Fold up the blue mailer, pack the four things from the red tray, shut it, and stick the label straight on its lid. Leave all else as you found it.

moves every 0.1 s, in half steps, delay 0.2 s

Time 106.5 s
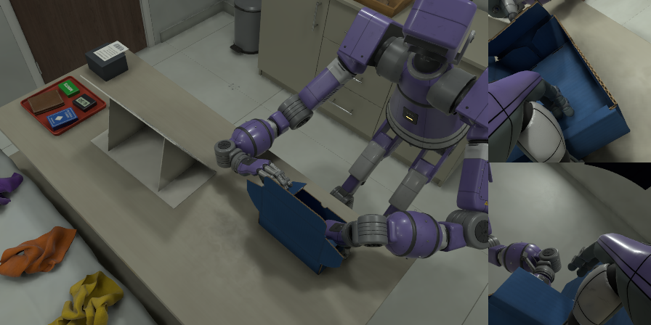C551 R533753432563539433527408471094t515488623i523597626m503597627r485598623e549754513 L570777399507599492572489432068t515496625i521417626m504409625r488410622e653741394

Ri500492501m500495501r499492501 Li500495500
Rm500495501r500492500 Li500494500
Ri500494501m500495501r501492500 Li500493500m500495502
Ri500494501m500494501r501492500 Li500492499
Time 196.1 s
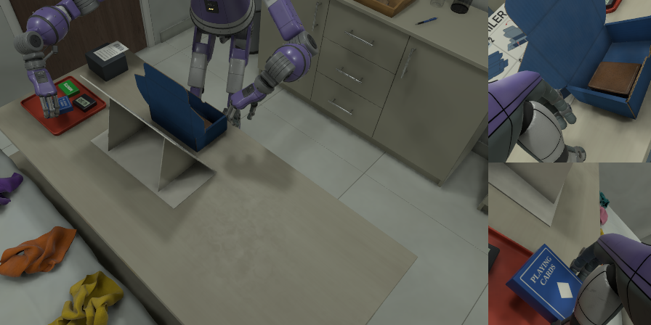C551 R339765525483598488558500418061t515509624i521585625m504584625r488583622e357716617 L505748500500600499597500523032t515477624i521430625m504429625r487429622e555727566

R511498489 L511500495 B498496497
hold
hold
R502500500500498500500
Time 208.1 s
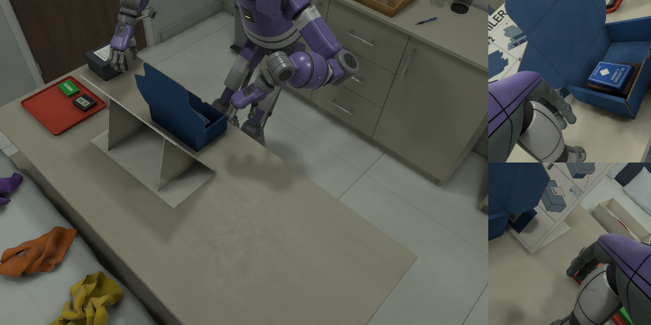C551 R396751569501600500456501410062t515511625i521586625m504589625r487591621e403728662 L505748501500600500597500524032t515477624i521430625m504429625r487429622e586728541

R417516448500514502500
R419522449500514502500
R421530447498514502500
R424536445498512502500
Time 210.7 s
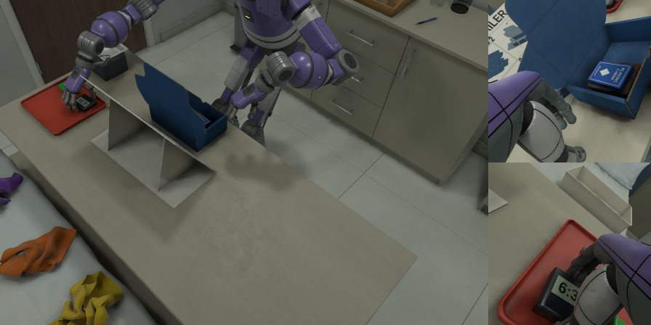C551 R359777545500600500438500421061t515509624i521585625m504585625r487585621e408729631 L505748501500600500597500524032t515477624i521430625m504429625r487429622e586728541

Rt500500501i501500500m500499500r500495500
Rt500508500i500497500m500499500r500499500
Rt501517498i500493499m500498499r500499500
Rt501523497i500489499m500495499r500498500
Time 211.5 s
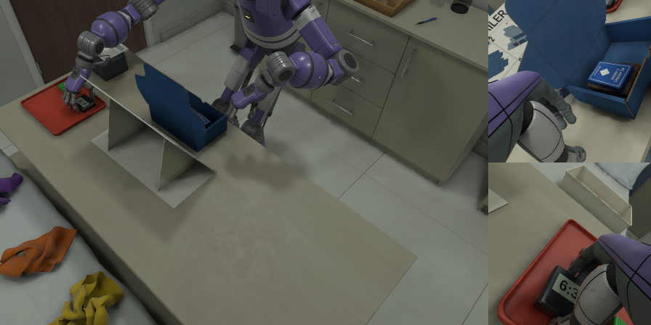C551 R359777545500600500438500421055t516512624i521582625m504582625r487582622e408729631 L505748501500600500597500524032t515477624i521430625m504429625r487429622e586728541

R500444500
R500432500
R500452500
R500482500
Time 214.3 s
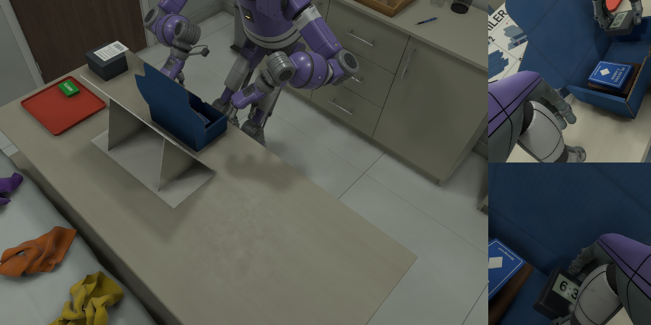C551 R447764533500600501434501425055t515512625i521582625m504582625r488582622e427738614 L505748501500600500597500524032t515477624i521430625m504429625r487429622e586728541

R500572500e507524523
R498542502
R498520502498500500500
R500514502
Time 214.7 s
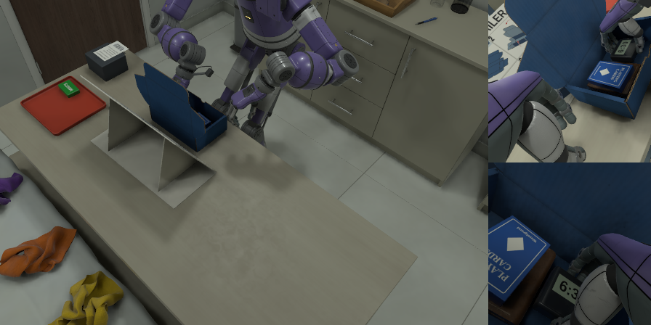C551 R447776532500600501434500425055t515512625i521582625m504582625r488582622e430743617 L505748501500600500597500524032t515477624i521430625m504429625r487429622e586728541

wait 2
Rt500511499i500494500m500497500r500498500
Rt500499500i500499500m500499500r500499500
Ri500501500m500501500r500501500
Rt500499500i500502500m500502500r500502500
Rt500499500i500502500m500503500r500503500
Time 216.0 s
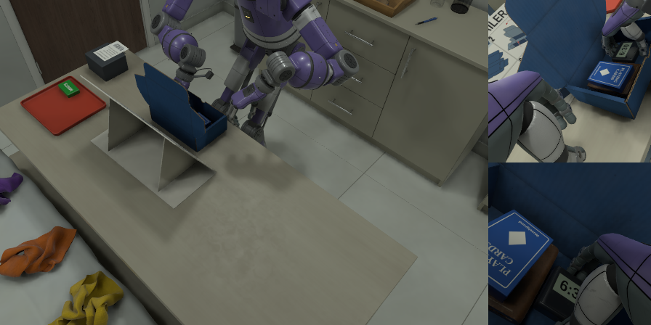C551 R447778532500600500434500425073t515503625i521590626m504592625r488590622e430743618 L505748501500600500597500524032t515477624i521430625m504429625r487429622e586728541

R500434500
R496402502500498500500m500498500e481466476
R491394509500496500500m500496500e470458477
R473412527500490500500m500496500e445452504
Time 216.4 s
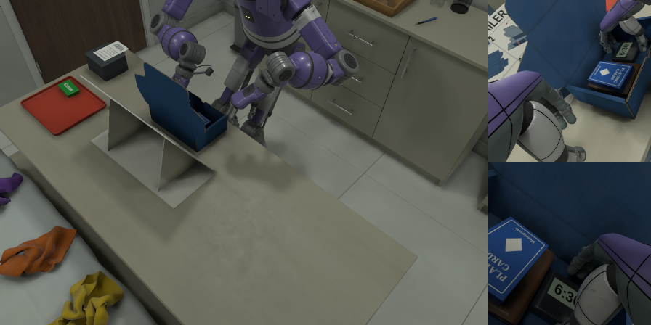C551 R447769532500600500434500425075t515503625i521590626m504595625r488590622e428740615 L505748501500600500597500524032t515477624i521430625m504429625r487429622e586728541

R448448551502480500500e428464548
R428474570502472498500e424478586
R423492578502468498500e431488609
R419498575500472500500e441484614
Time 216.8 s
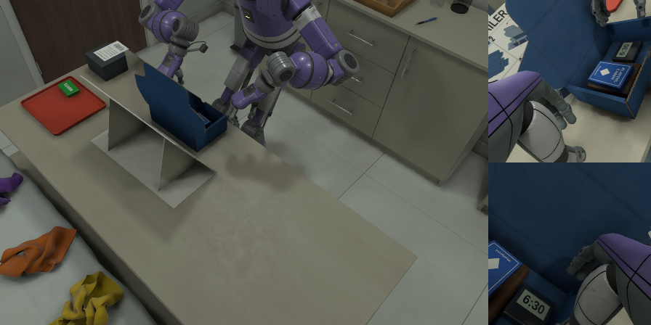C551 R437753542500600500445500417073t515503625i521590626m504591625r488590622e415733623 L505748501500600500597500524032t515477624i521430625m504429625r487429622e586728541

R416500567500478500500e458488608
R411500556500486498500e471488593
R402500547
R395498535500504500500
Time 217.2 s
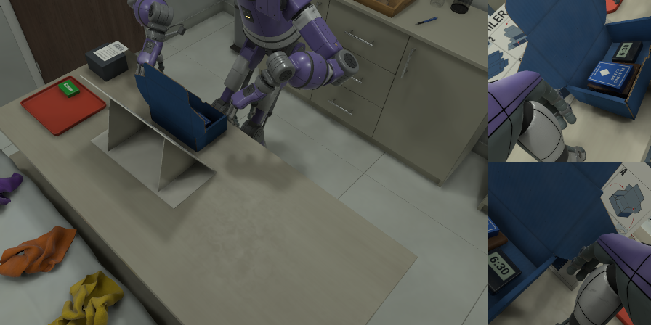C551 R422753555500600500459500409073t515503625i521590626m504591625r488590622e405730646 L505748501500600500597500524032t515477624i521430625m504429625r487429622e586728541

R393500522500514500500
R394500514500518500500
R394502510500520500500
R390504512500522502500
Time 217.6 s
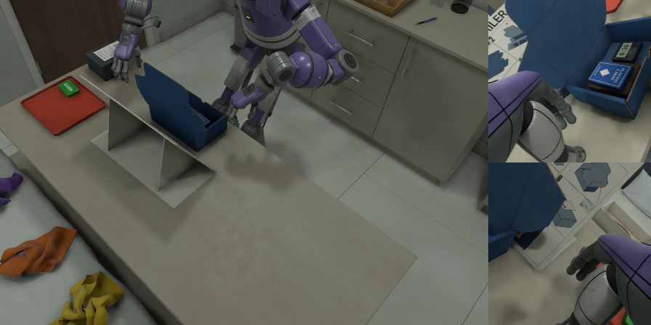C551 R400753561501600500455500411073t515503625i521590626m504591625r488590622e401726655 L505748501500600500597500524032t515477624i521430625m504429625r487429622e586728541

R394508510500520502500
R394514508500518502500
R395520506500518500500
R395526504500518500500
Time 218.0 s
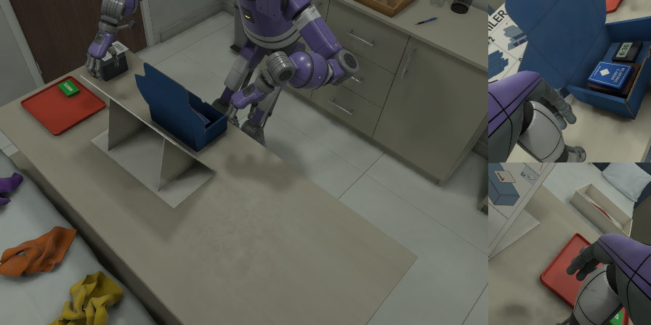C551 R377754564500600500442500418073t515503625i521590626m504591625r488590622e400723656 L505748501500600500597500524032t515477624i521430625m504429625r487429622e586728541

R397530503500518502500
R395532502500516502500
R399532503500516502500
R421524503500512502500
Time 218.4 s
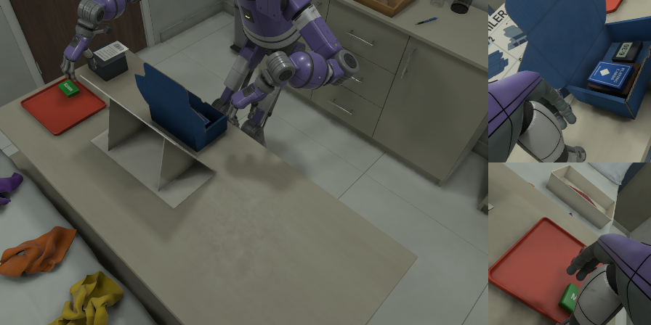C551 R351761565501600500431501427073t515503625i521590626m504591625r488590622e400722649 L505748501500600500597500524032t515477624i521430625m504429625r487429622e586728541

R462512500
R492502499500502504500
hold
hold
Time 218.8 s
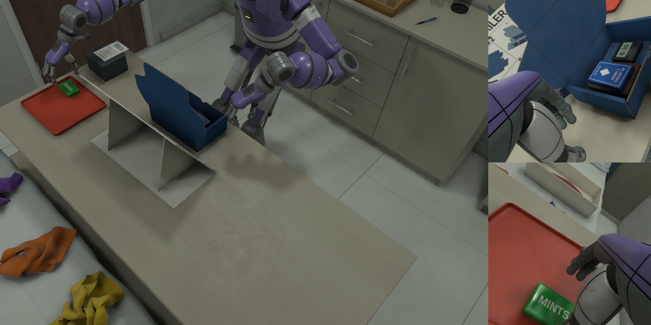C551 R341764565501600500428501431073t515503625i521590626m504591625r488590622e400721644 L505748501500600500597500524032t515477624i521430625m504429625r487429622e586728541

R496530496t500504500i500496500m500495500r500495500
R492558495
R496560496t500504500i500496500m500495500e508510487
R498542498t500499500i499500500m500500501e505506492
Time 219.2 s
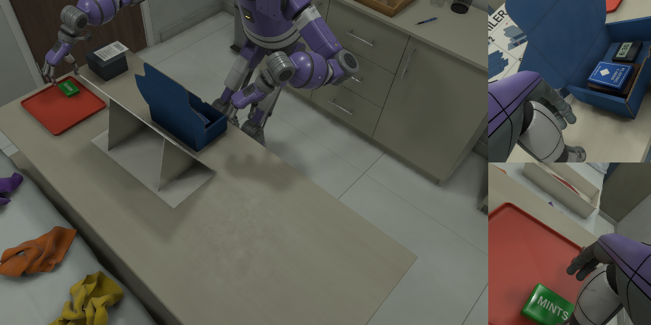C551 R340770564500600500427500431067t515506625i521587626m504587625r488587622e401722642 L505748501500600500597500524032t515477624i521430625m504429625r487429622e586728541

R500528500t501509500i499495500m500497500r500499500
R502522500t500501500i500498500m500499500
R500510500t500505500i500497500m500497500
R500504500t500498500i500501500m500501500
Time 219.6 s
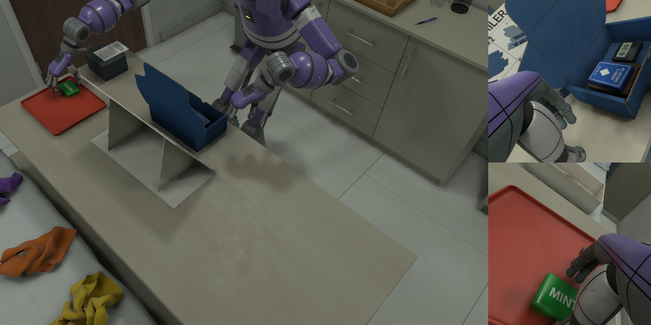C551 R340777564500600500427500431058t515511625i521584626m504584625r488585622e402724641 L505748501500600500597500524032t515477624i521430625m504429625r487429622e586728541

Rm500501500
Rm500501500
Rt500502500i500498500m500497500r500497500
Rt500504500i500496500m500495500r500495500
Ri500496500m500495500r500495500
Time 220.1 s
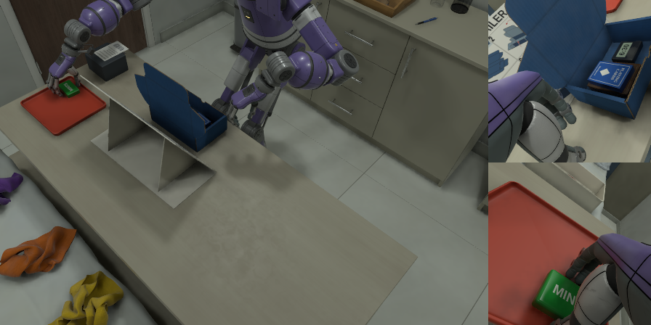C551 R340777564500600500427500431059t515510625i521584626m504584625r488584622e402724641 L505748501500600500597500524032t515477624i521430625m504429625r487429622e586728541

Rt500504500i500495500m500495500r500495500
Rt500504500i500495500m500495500r500495500
Rt500504500i500495500m500495500r500495500
Rt500499500i500495500m500499500r500495500
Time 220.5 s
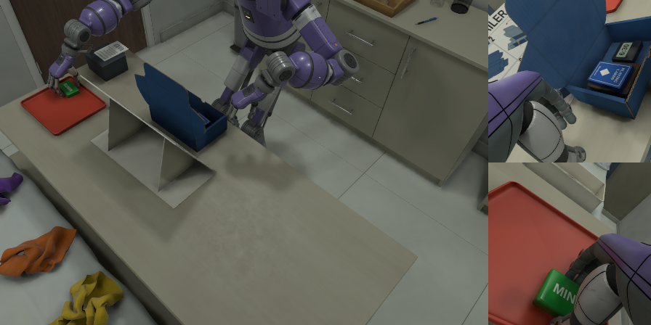C551 R340777564500600500427500431049t515514625i521578626m504578626r488578622e402724641 L505748501500600500597500524032t515477624i521430625m504429625r487429622e586728541

Rt500504499i500498499m500499499r500495500
Rt500513498i500495499m500497499r500499500
Rt501522496i500492498m500495498r500498499
Rt501522496i500490499m500495499r500497499
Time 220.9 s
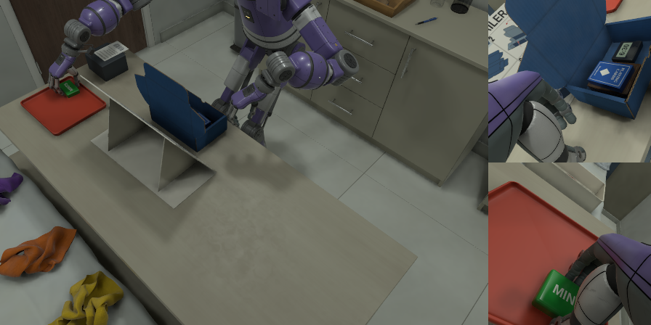C551 R340777564500600500427500431047t516514624i521576625m504576625r487574622e402724641 L505748501500600500597500524032t515477624i521430625m504429625r487429622e586728541

Rt500522496i500488498m500493499
R500498500t500521496
R500486500
R500468500
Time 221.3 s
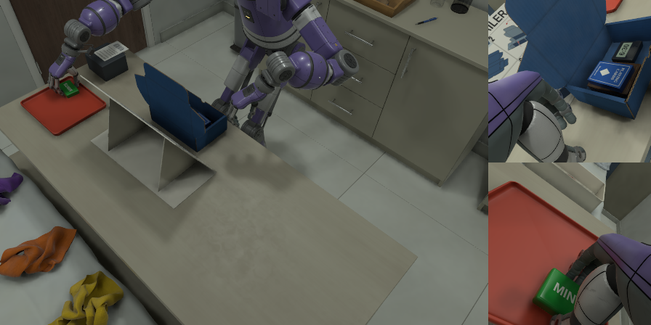C551 R340777564500600500427500431045t516516624i521576625m504575625r487575622e402724641 L505748501500600500597500524032t515477624i521430625m504429625r487429622e586728541

R500444500
R500432500
R500452500
hold
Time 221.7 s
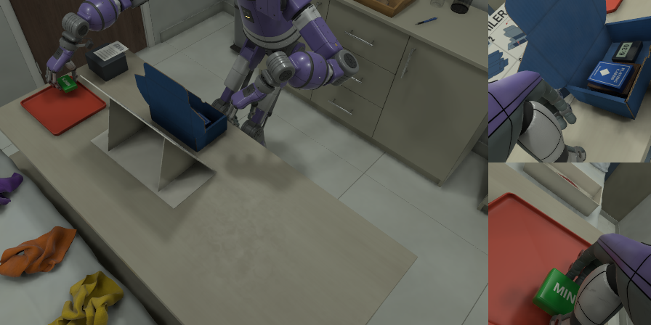C551 R340767564499600500427499431045t516516624i521576625m504575625r487575622e400721643 L505748501500600500597500524032t515477624i521430625m504429625r487429622e586728541

R500500500500500498500
hold
hold
R512460499500498500500
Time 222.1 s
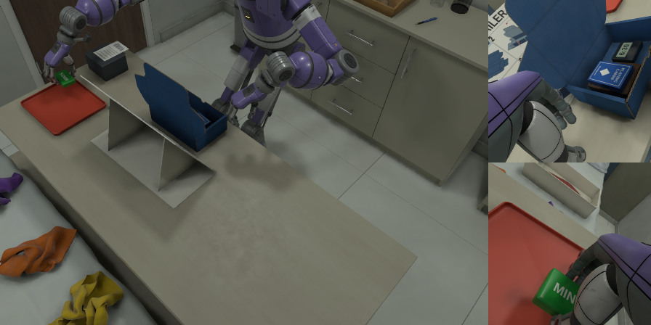C551 R340765564500600500427500432045t516516624i521576625m504575625r487575622e400720643 L505748501500600500597500524032t515477624i521430625m504429625r487429622e586728541

R526424499500496500500t499521496
R559432499500490500500
R589468496500482500500
R603492493502480500500e502512538
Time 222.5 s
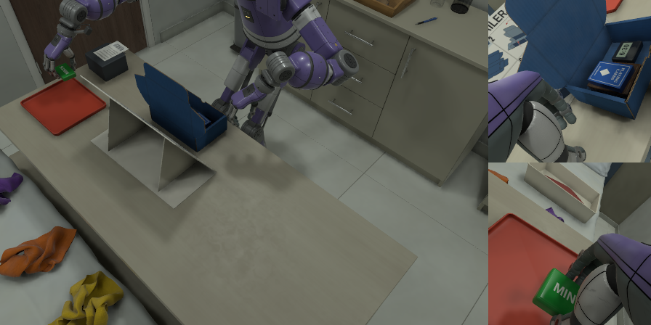C551 R347754564500600500430500429045t516516624i521576625m504575625r487575622e398718647 L505748501500600500597500524032t515477624i521430625m504429625r487429622e586728541

R606498492500480498500
R610502490500478498500
R608502492500478498500
R610502492500478498500
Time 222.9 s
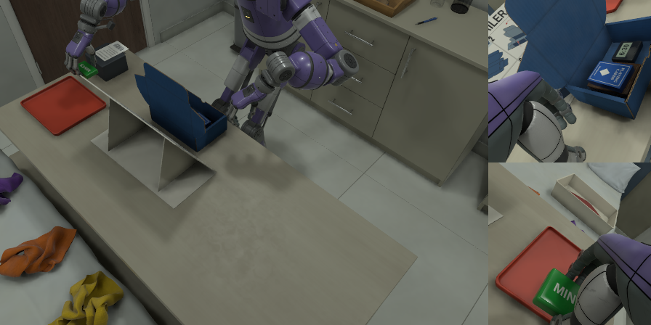C551 R372753562499600500443499418045t516516624i521576625m504575625r487575622e399722654 L505748501500600500597500524032t515477624i521430625m504429625r487429622e586728541

R608502492500480498500
R608502490500480498500
R610502488500478498500
R608502488502480498500
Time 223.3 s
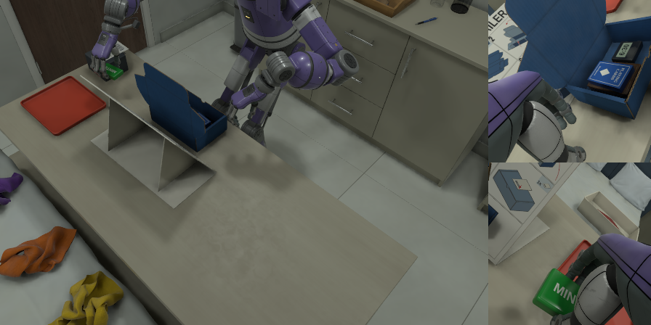C551 R392753561500600499454499411045t516516624i521576625m504575625r487575622e401725655 L505748501500600500597500524032t515477624i521430625m504429625r487429622e586728541

R606500484502486498500e509514471
R606500474e514518451
R599500463500502500500e521524434
R596504450500514500500e532528413
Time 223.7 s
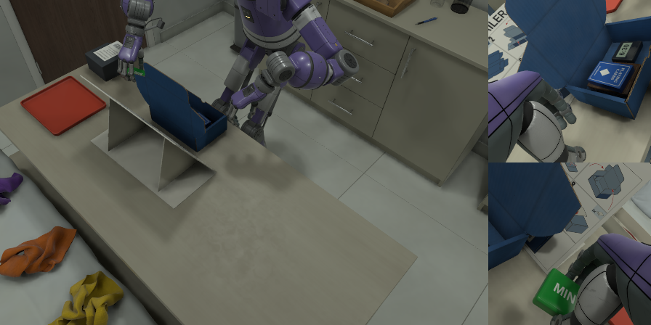C551 R417753556500600500463500407045t516516624i521576625m504575625r487575622e404729649 L505748501500600500597500524032t515477624i521430625m504429625r487429622e586728541

R591502440500522500500e544524398
R584502433500528500500e554518391
R578504428500532500500e560508392
R574516430500532500500t498521496m501493498r501497499e553492401
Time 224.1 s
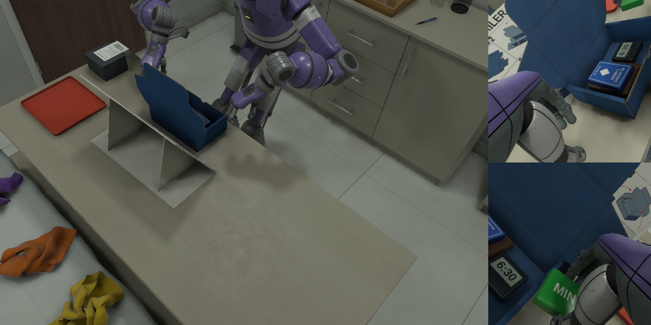C551 R434754545500600500450500413045t516516624i521576625m504575625r487575622e413734628 L505748501500600500597500524032t515477624i521430625m504429625r487429622e586728541

R564534435500528500500e551492421
R539566456500518500500e542512462
R514586479e526530503
R502570496e512526515
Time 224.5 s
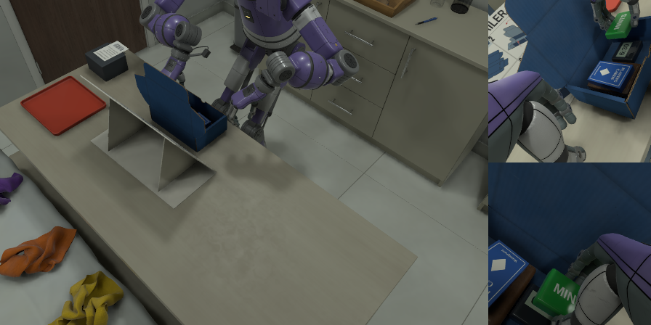C551 R447764532500600501434501425045t514516624i521575625m504575625r488575621e424734612 L505748501500600500597500524032t515477624i521430625m504429625r487429622e586728541

R500540500e505516513
R498522502e501508508
R500514502t501521496r500497500e499506506
R500506500498500500500e500502504
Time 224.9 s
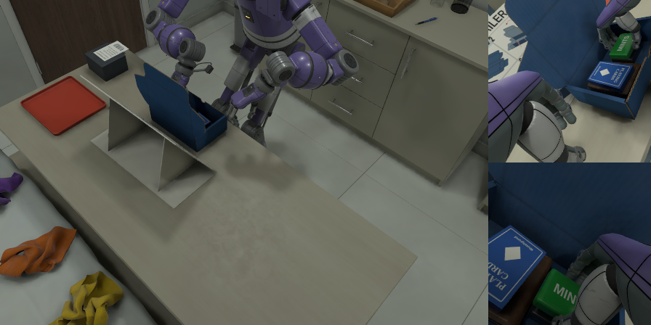C551 R448773532500600501434501425045t514516624i521575625m504575625r488575621e426738614 L505748501500600500597500524032t515477624i521430625m504429625r487429622e586728541

R500502500
hold
hold
Rt500511499i500495499m500496499r500498500
Rt499500500i500499500m500499500r500500501
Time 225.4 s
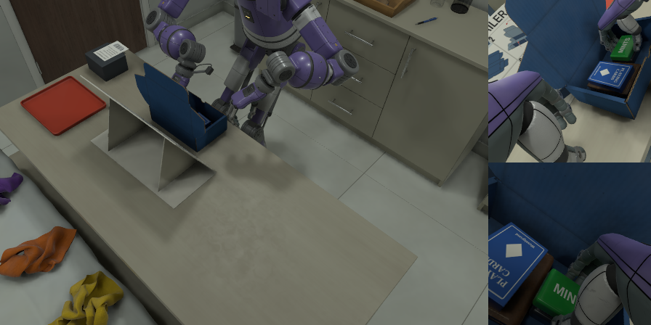C551 R448773532500600500434500425046t515514624i521576625m504575625r488576622e426738615 L505748501500600500597500524032t515477624i521430625m504429625r487429622e586728541

Rt500499500i500501500m500501500r500501500
Rt500499500i500502500m500502500r500502500
R500502500t500499500i500503500m500503500r500503499
Rt500498500i500503500m500503500r500503500
Rt500493500i500508500m500510500r500509500
Rt500494500
Rt500496500m500506500
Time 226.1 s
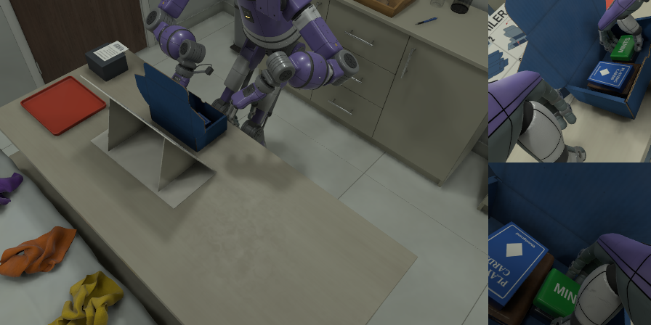C551 R448773532500600500434500425055t515511624i521581625m504581625r488581622e426738615 L505748501500600500597500524032t515477624i521430625m504429625r487429622e586728541

Ri500502500m500501500
R500478500t501500500
R500440500
R500410500
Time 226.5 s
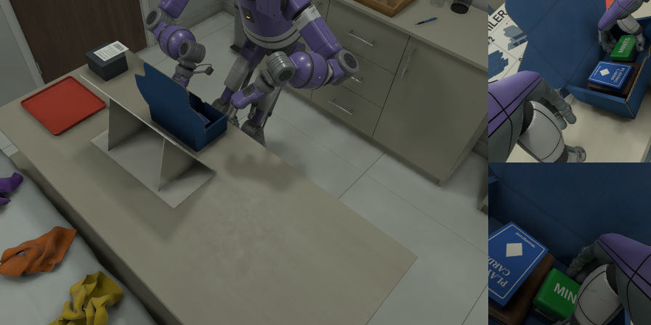C551 R447770532500600500434500425064t515507624i521586625m504586625r488586622e426738615 L505748501500600500597500524032t515477624i521430625m504429625r487429622e586728541

R500406502e485458470
R497406508e469436472
R494404513e454416477
R494428515e461428486
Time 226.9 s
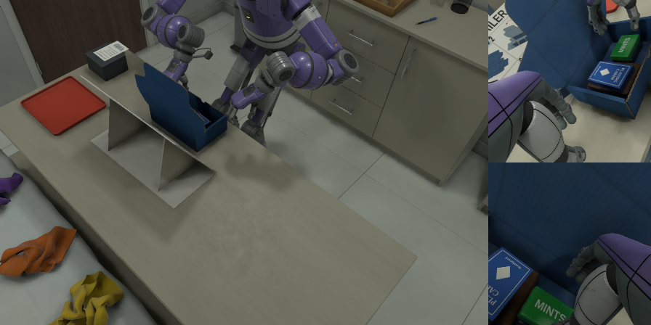C551 R447752532500600499434500425064t515507624i521586625m504586625r488586622e422729609 L505748501500600500597500524032t515477624i521430625m504429625r487429622e586728541

R497466510502500500500e481462494
R498492502
hold
hold
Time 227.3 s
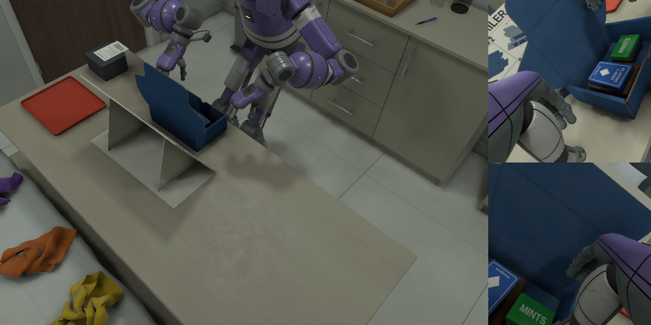C551 R446743534500600500434500425064t515507624i521586625m504586625r488586622e416719608 L505748501500600500597500524032t515477624i521430625m504429625r487429622e586728541

B498502501
B492507502
B485514504
B477521505
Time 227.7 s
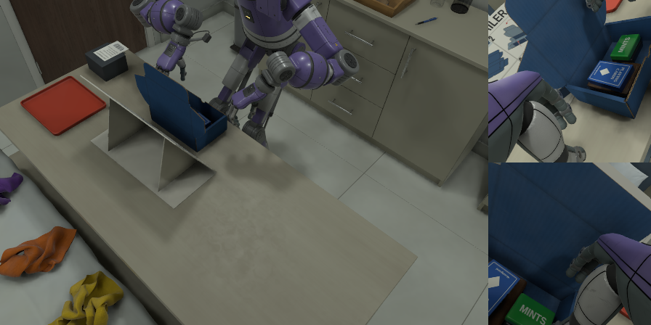C551 R448743534500600500434500425064t515507624i521586625m504586625r488586622e418719607 L507748501500600500597500524032t515477624i521430625m504429625r487429622e588728541

B470527507
B466531508
B464533509
R502500500 B464533508
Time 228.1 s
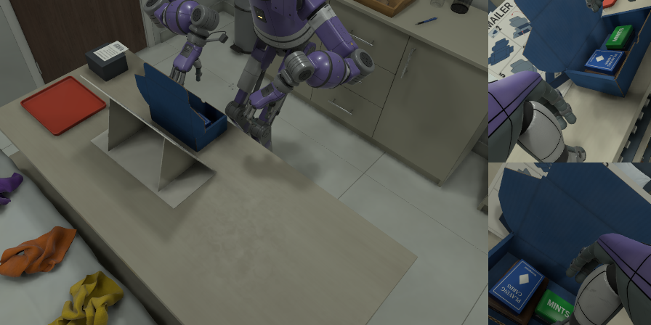C551 R466743534500600500436500423064t515507624i521586625m504586625r488586622e434719607 L525748502500600500597500526032t515477624i521430625m504429625r487429622e606728543

B467530508
B473525506
B479519505
B487512503
